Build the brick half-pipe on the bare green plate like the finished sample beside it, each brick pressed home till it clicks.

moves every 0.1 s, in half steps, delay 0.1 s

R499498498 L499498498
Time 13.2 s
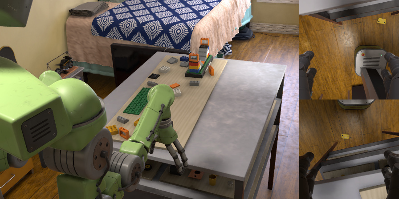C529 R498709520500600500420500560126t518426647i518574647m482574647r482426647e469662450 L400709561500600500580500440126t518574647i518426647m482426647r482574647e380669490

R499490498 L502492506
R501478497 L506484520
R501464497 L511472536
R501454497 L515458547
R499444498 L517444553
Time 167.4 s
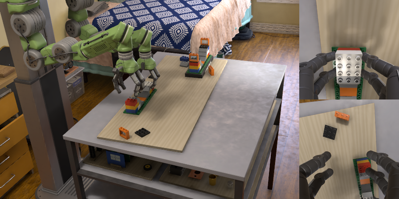C529 R465685612500600500413500549065t519459647i518541647m482540646r482459646e399647642 L481717687500600500594500465040t519527645i518471646m482471646r482528645e422672733

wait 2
Lm500548474
hold
L493532504t500482494i500527491m500528491r500473491
L495520503t500501500i500501501m500501501r500500501
L497512502501500502500i500499500m500500501
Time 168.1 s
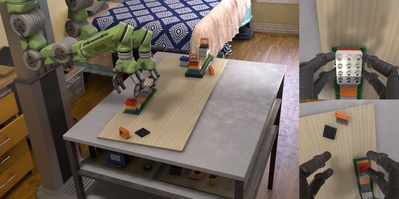C529 R465685612500600500413500549065t519459647i518541647m482540646r482459646e399647642 L481717687500600500594500465042t519528645i518470646m482471646r482529645e422672732

L498506501500500500500t500501500i500499500m500499500r500501500
L498500501t500501500i500499500m500499500r500501500
L498498501t500503500i500499500m500499500r500502500
L500486504499496498500t500506500i500497500m500496500r500505500
L504468510499492498500t500505501i500496501m500495501r500505501
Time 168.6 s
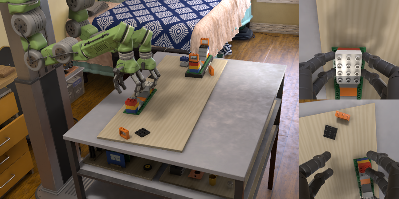C529 R466685612500600500413500549065t519459647i518541647m482540646r482459646e398647642 L482716688500600500594500466049t519532645i518467646m482467646r482531646e422671733

L512458526500480500500
L525464551500460500500i500499501m500499501
L539476573500442500500
L547492586501430502500m500501500
L550502591501426502500e520496520
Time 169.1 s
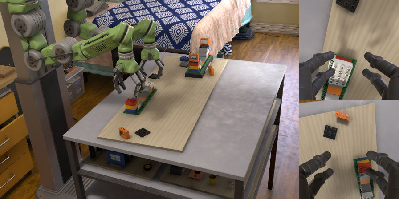C529 R465685612500600500413500549065t519459647i518541647m482540646r482459646e398647642 L490708702499600500600501506055t519535646i518464647m482464647r482535647e424665737

L552504593502424499500e523500521
L550504591502424499500e524498520
L550504591502424499500e529494520
L550506591502424499500e533494522
L550504591502424499500
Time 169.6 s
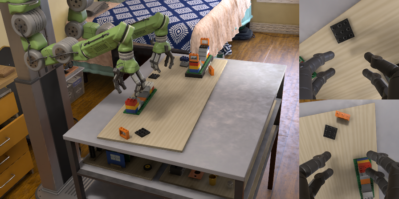C529 R466685612500600500413500549065t519459647i518541647m482540646r482459646e398647642 L504710726499600500572501569055t519535646i518465647m482465647r482535647e431664742

L550504591502424499500
L550504591502424499500
L550504591502426499500
L550504591502426499500
L550504591501424497500
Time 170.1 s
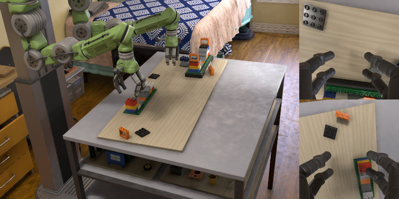C529 R466685612500600500413500549065t519459647i518541647m482540646r482459646e398647642 L519712751498600499510501600055t519535646i518465647m482465647r482535647e443659750

L550504591502424496500
L550504591503424498500
L550502591502424499500
L548502583501430497500
L540502571501440497500
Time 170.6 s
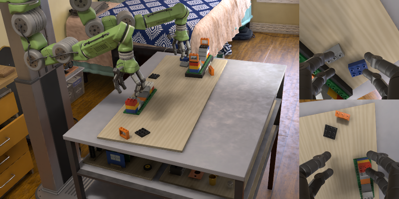C529 R466685612500600500413500549065t519459647i518541647m482540646r482459646e398647642 L533713775499600499443500582055t519535646i518465647m482465647r482535647e457652760

L530508555502454499500
L519514533502470499500
L510514515503484498500
hold
L499498498501500497500
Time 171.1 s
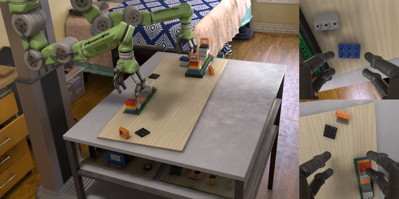C529 R466685612500600500413500549065t519459647i518541647m482540646r482459646e398647642 L538716784499600500424499565055t519535646i518465647m482465647r482535647e463650765

hold
L496498498
Le504522500
Re503498498 Le502522499
hold
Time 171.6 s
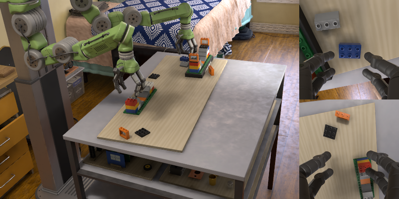C529 R466685612500600500413500549065t519459647i518541647m482540646r482459646e398647642 L538716783500600500424500566055t519535646i518465647m482465647r482535647e463652765

hold
L497496499
hold
hold
L494496499
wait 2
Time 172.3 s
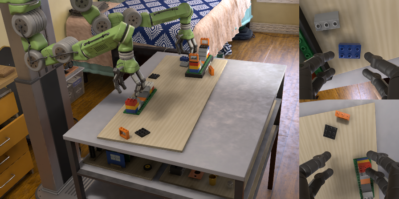C529 R466685612500600500413500549065t519459647i518541647m482540646r482459646e398646642 L538716783500600500425500566055t519535646i518465647m482465647r482535647e462653765

L497498499
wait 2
L497502499
L494508499
L494512499
L497516499
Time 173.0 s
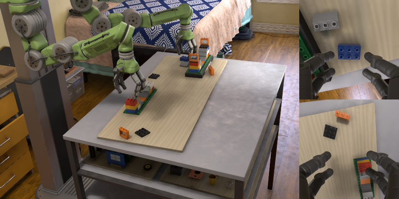C529 R466685612500600500413500549065t519459647i518541647m482540646r482459646e398646642 L538718783500600500425500566055t519535646i518465647m482465647r482535647e462654765

L497516499
L497516499
L496512498
L497506499
hold
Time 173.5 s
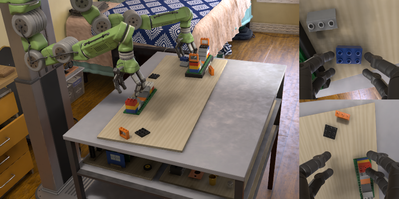C529 R466685612500600500413500549065t519459647i518541647m482540646r482459646e398646642 L538722783500600500425500566055t519535646i518465647m482465647r482535647e462655765

hold
hold
L496498498t500495500i500506500m500506500r500494500
Lt500489500i500512500m500512500r500489500
Lt500488500i500512500m500512500r500488500
Lt500498500i500502499m500502499r500499499
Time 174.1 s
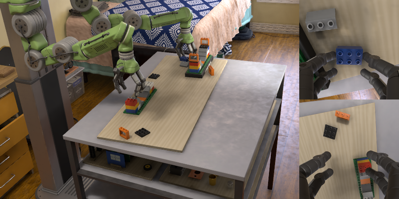C529 R466685612500600500413500549065t519459647i518541647m482540646r482459646e398646642 L538722783500600500425500566044t519530647i518470648m482473647r482527647e462655765

Lt500487496i500521493m500517494r500483494
Lt500473489i500540481m500534483r500466484
L496494498t500464482i500551471m500544473r500456474
L493476493t500465483m500531481r500469481
L487456482500498500500t500461481i500553469m500525485r500475485
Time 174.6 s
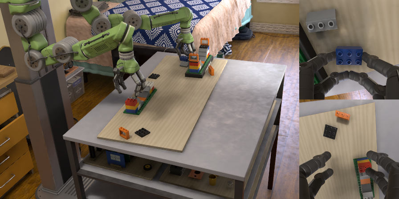C529 R466685612500600500413500549065t519459647i518541647m482540646r482459646e398646642 L537721783500600500425500566040t519527646i518471646m482495637r482505638e462655764

L472450456500494500500t500462482
L455458429500492500500i500553470
L443470406501490502500
L434480392501488502500
L431488387499486503500e437512452
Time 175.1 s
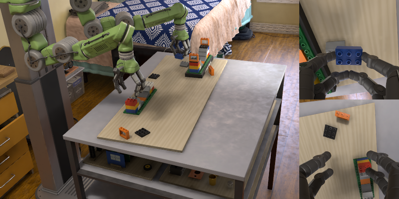C529 R466685612500600500413500549065t519459647i518541647m482540646r482459646e398646642 L526711764501600501420500560040t519527646i518471646m482496639r482505639e449655755

L430490388498486501500e439512456
Re502498499 L431490387498486501500e442520461
L431488387498488501500
L431490387499488503500
L431488387498486504500
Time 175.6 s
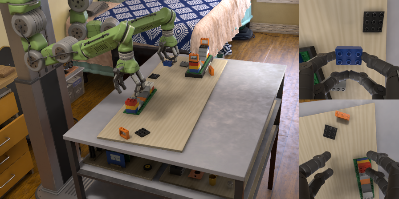C529 R466685612500600500413500549065t519459647i518541647m482540646r482459646e398646642 L508708734501600501413501549040t519527646i518471646m482496639r482505639e432658745

L430490388498486504500
L431488387498488501500
L431490387498488501500
L433490391498486501500
L441492407499488503500
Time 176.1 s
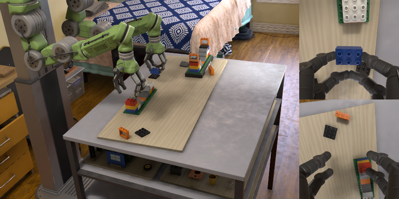C529 R466685612500600500413500549065t519459647i518541647m482540646r482459646e398646642 L490705705501600501408501538040t519527646i518471646m482496639r482505639e423661738

L453498426499492503500
L470506453498494501500
L483512477
L493510493
hold
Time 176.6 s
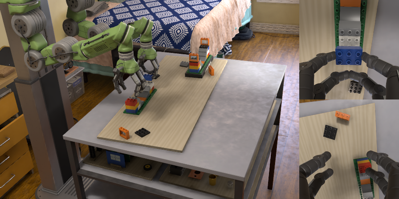C529 R466685612500600500413500549065t519459647i518541647m482540646r482459646e398646642 L483707694500600500406500534040t519527646i518471646m482496639r482505639e421662735

hold
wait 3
L499500503
hold
hold
hold
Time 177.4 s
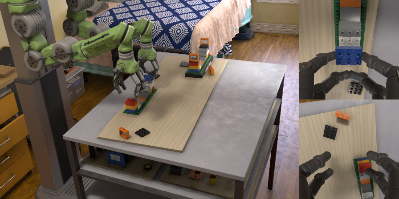C529 R466685612500600500413500549065t519459647i518541647m482540646r482459646e398646642 L484707694500600500406500534040t519527646i518471646m482496639r482505639e421662735

L497506502
L496512500
Re502498499 L496514500e502518499
L497510502
L497508502
L498506501
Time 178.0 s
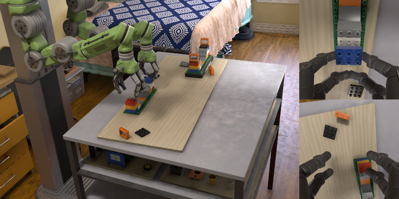C529 R466685612500600500413500549065t519459647i518541647m482540646r482459646e398646642 L483710694500600500406500534040t519527646i518471646m482496639r482505639e420665736

hold
L499500498
L500500500
L501502502
L499504503
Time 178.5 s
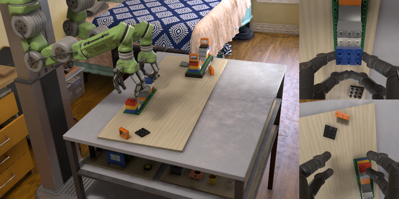C529 R466685612500600500413500549065t519459647i518541647m482540646r482459646e398646642 L483711694500600500406500534040t519527646i518471646m482496639r482505639e421665735

L497506502
L497510502
L497516502503502501500
L497520502504502502500
L495520503504500502500
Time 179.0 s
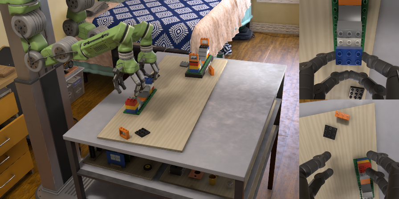C529 R465685612500600500413500549065t519459647i518541647m482540646r482459646e398646642 L483712694500600500406500535040t519527646i518471646m482496639r482505639e421666735

L493524504
L493528504506500501500
hold
hold
L498518504504500502500t500471488i500544481m500520488r500480488
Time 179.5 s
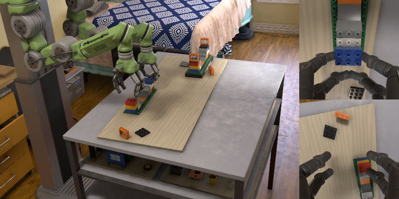C529 R465685612500600500413500549065t519459647i518541647m482540646r482459646e398646642 L483712694500600501406500534040t519526645i518470646m482496639r482505639e421666735

L498510504501500502500t500490498i500517497m500507497r500493497
L498506501t500501500i500500501m500500501r500500501
L498502501502500499500i500499500m500499500r500501500
L497500502t500500499i500498500m500499499r500501499
L498494504500500500500t500501500i500498500m500499499r500501499
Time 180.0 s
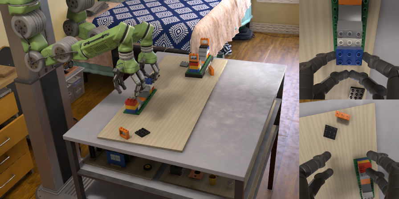C529 R466685612500600500413500549065t519459647i518541647m482540646r482459646e398646642 L483712694500600500406500534045t519530646i518469646m482493640r482507641e421666735

L503478508t500504500i500495500m500492501r500508501
L512462519500502500500t500510501i500491500m500478505r500521505
L531466545500504500500t500508501i500493500m500476506r500523506
L549484571500506500500t500504501i500498500m500480505r500519505
L564502590500508500500t500499500i500502500m500488502r500511502
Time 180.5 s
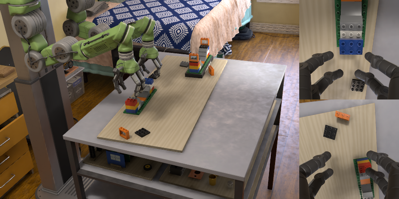C529 R465685612500600500413500549065t519459647i518541647m482540646r482459646e398646642 L488706700499600500407500536061t519538646i518461646m482473645r482527645e424662737

L570512600502510499500t500497500i500503500m500494501r500506501
L574514602502510499500
L574514602501510497500r500502500
L574514602501510497500m500499500
L573514605501510497500r500501500
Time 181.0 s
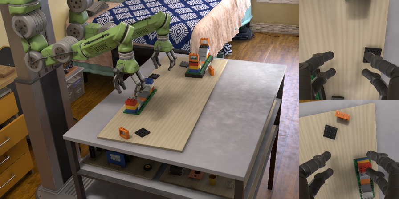C529 R466685612500600500413500549065t519459647i518541647m482540646r482459646e398646642 L508709726499600500410500545056t519536646i518464646m482465646r482535647e436664743

L573514605502510499500
L573514601502508499500
L565512589501508497500
L554510575501508497500
L535514551
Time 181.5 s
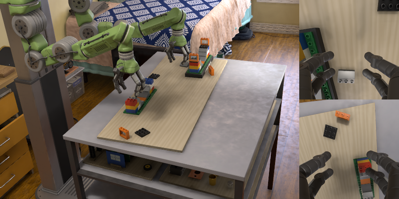C529 R466685612500600500413500549065t519459647i518541647m482540646r482459646e398646642 L527713752498600499414499552056t519536647i518464646m482465646r482535647e453663751

L518518529502502496500
L506512510
hold
hold
L496500498
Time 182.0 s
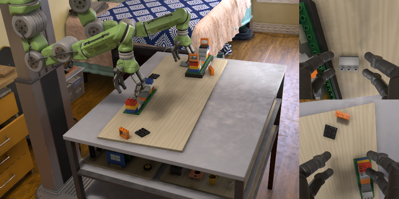C529 R466685612500600500413500549065t519459647i518541647m482540646r482459646e398646642 L531716758500600500415500553056t519536646i518464646m482465646r482535647e455664753

L497500499
hold
L497500499
L494504499
L492510498
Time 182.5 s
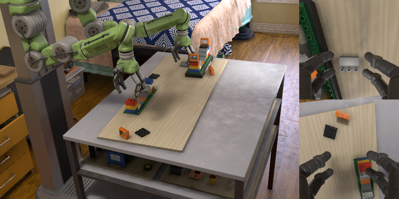C529 R466685612500600500413500549065t519459647i518541647m482540646r482459646e398646642 L531717757500600500415500553056t519536646i518464646m482465646r482535647e454664752

L493516500
L496518500
L497518499
L497514499
L497508499
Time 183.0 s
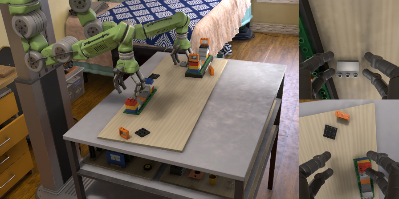C529 R466685612500600500413500549065t519459647i518541647m482540646r482459646e398646642 L531721757500600500415500553056t519536646i518464646m482465646r482535647e454666752

L497504499
L497502499m500498501
hold
hold
Lt500495500i500506500m500505500r500494500
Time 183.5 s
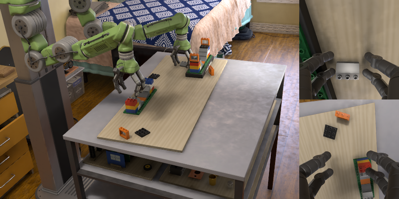C529 R466685612500600500413500549065t519459647i518541647m482540646r482459646e398646642 L530722757500600500415500553056t519536646i518464646m482465647r482535647e453667752

Lt500489500i500511500m500511500r500489500
Lt500488500i500512500m500512500r500488500
Lt500492500i500508500m500508500r500493500
L497498499t500495498i500510497m500513496r500487496
Lt500485493i500525489m500531487r500469488
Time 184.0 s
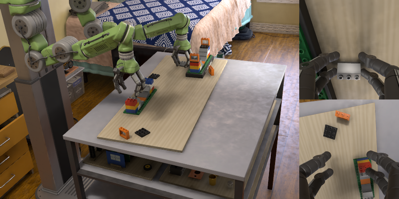C529 R466685612500600500413500549065t519459647i518541647m482540646r482459646e398646642 L531722757500600500415500553031t519523646i518476646m482470648r482530647e454667752

Lt500473486i500539478m500547475r500453475
L496492498t500474486i500535478m500550471r500451472
L493476493t500486492i500519489m500549472r500451472
L487462482t500494497i500508497m500541480r500458480
L471464457500498500500t500501501i500499502m500533487r500467487
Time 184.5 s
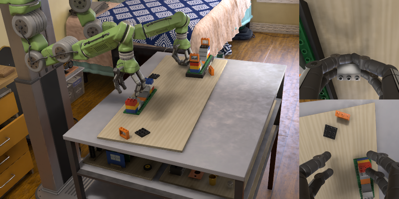C529 R466685612500600500413500549065t519459647i518541647m482540646r482459646e398646642 L530718756500600500415500553000t519509639i518499636m482472646r482528646e453666752

L453472433500494500500t500507503i500491505m500524492r500476492
L440476413498492501500t500513504i500482507m500514496r500486496
L435474404498492501500t500518505i500475508m500503499r500497499
L434476402499492503500t500503501i500495501m500520494r500480494
L435476401499492503500t500484493i500521489m500537484r500463484
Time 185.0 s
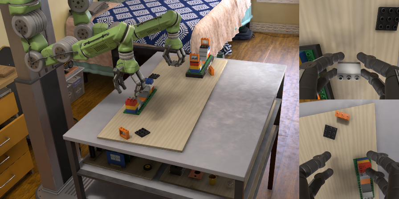C529 R466685612500600500413500549065t519459647i518541647m482540646r482459646e398646642 L515711734500600500412500548030t519525645i518479645m482471646r482530646e439664744

L435476401498492501500t500470486i500539477m500549473r500450473
L434478402498494501500t500477488i500531481m500549473
L434478402499494503500t500489494i500515491
L434476402499492503500t500495498i500507498m500542481r500459481
L434476402498492501500t500502501i500498502m500533487r500467487
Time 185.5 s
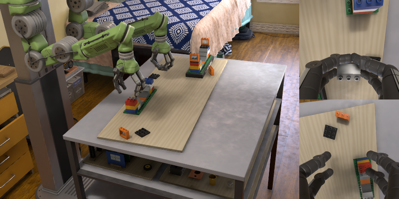C529 R466685612500600500413500549065t519459647i518541647m482540646r482459646e398646642 L498705708500600500409500542000t519509639i518498636m482471646r482528646e428660737

L434478402498492501500t500508503i500490505m500524493r500477493
L435482401498492501500t500514505i500482507m500514497r500487497
L437488405498492501500t500509503i500487505m500518495r500483495
L444494419498494501500t500492496i500511494m500536485r500465485
L456502438t500475487i500532480m500549472r500451473
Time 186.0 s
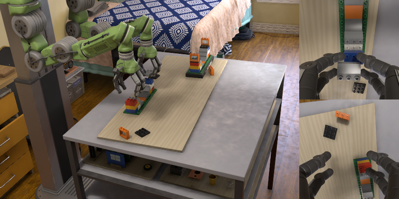C529 R466685612500600500413500549065t519459647i518541647m482540646r482459646e398646642 L481701684500600500406500535016t519518643i518486642m482471646r482529646e423659730

L474510462498498501500i500530481
L487512482t500488494i500516490m500549473
L495508496500498500500t499496498i500506498m500541481r500459481
Lt499502501i500498502m500533487r500467487
Lt500508503i500490505m500524493r500476493
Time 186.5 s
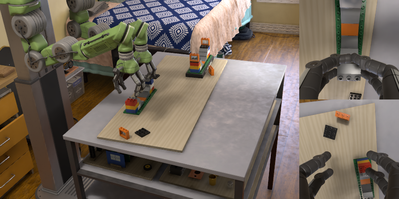C529 R466685612500600500413500549065t519459647i518541647m482540646r482459646e398646642 L478704678500600500406500534000t518510639i518498637m482472646r482529646e422660729

Lt500514505i500481507m500514497r500486497
Lt500516505i500477507m500506499r500494499
Lt500498500i500502499m500527491r500473491
L497502502t500478490i500528484m500544478r500456478
L496510498t500472486i500538478m500550472r500450472
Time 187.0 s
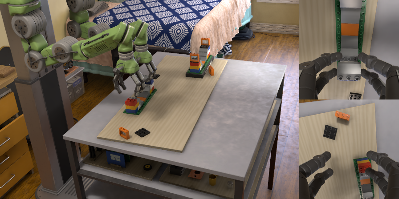C529 R466685612500600500413500549065t519459647i518541647m482540646r482459646e398646642 L478704678500600500406500534009t518515642i518490640m482471646r482529646e422660729

Re502498499 L498518497t500482490i500526485m500549473r500451473e504518495
L499522498t500494497i500509496m500544478r500456478
L498522501t500500501i500501501m500536485r500464485
L498516504t500506503i500492505m500527491r500473491
L498512504t500512505i500484507m500517496r500483496
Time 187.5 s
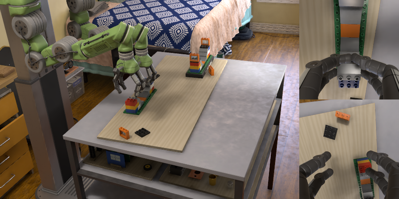C529 R466685612500600500413500549065t519459647i518541647m482540646r482459646e398645642 L478709678500600500406500534000t518511640i518497638m482471646r482529646e422664729

L498508501t500517505i500476508m500506499r500494499
L498504501t500506502i500491503m500517496r500483496
L499502503t500487494i500517491m500536485r500464485
Lt500471485i500538477m500550472r500450472
L498502504t500476487i500532480
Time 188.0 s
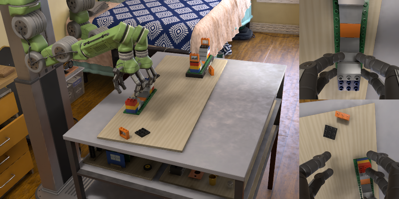C529 R466685612500600500413500549065t519459647i518541647m482540646r482459646e398646642 L478711678500600500406500534000t518509639i518497636m482472646r482529646e422665729

L497502502t500490495i500514492m500547474r500453474
L497504502t500497499i500505499m500540482r500460482
L497506499t500503502i500496503m500531488r500469488
L497510502499500503500t500509504i500488506m500522493r500478494
L497514502t500515505i500480508m500512497r500489498
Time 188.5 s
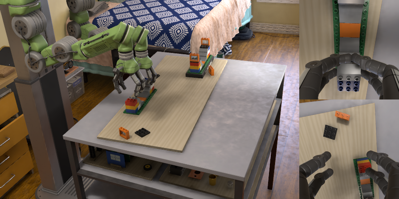C529 R465685612500600500413500549065t519459647i518541647m482540646r482459646e398645642 L478711678500600500406500534001t518512641i518495638m482471646r482528646e422665729

L497518502t500505502i500493503m500523493r500478494
L497518502t500487494i500518490m500541482r500460482
Lt500475487i500533479m500550473r500452473
Lt500480489i500527483m500549474r500452474
Lt500490495i500513493m500548476r500454476
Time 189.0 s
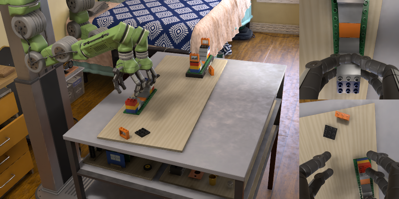C529 R465685612500600500413500549065t519459647i518541647m482540646r482459646e398646642 L478712678500600500406500534000t518509639i518498636m482471645r482528645e422665729

Lt500497499i500504499m500540483r500461483
Lt500503502i500496503m500532490r500470490
Rt499497501i500504501m500504501r500496501 Lt500509504i500488506m500522495r500479495
Rt499487502i500513502m500514502r500487502 Lt500515505i500479508m500512499r500489499
Rt500479502i500525502m500525502r500475502 Lt500518505i500475507m500504500r500498500
Rt500475500i500528499m500528499r500472499 Lt500512503i500482504m500504500r500497500
Rt500479498i500521498m500521498r500478498 Li500491502
